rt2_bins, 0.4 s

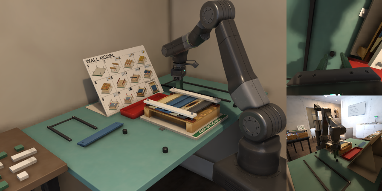R 614 -75 39, 0 0 -100, -58 81 0, 40. Base. Camera -444 788 534, 80 -48 -36, -53 -85 -5

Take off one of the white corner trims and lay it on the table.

0 72 141 172 129 129 103 150 128 128 128
